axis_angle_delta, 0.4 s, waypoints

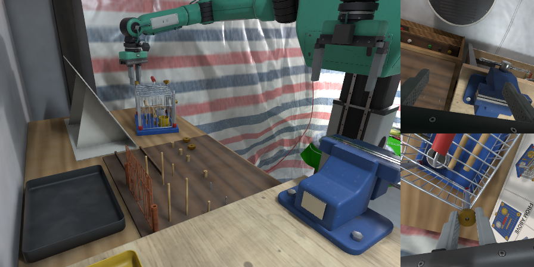R 491 -651 167, 0 0 -100, 94 34 0, 24. L 323 100 283, 0 0 -100, 0 100 0, 110. Base. Camera 911 373 387, -55 -74 -39, -81 59 2

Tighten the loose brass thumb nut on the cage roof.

right position: 0.0 0.0 0.0; rotation: -0.01 0.01 -1.00 55.3; gripper: 1.6
left position: 0.0 0.0 0.0
base: 0.0 0.0 0.0
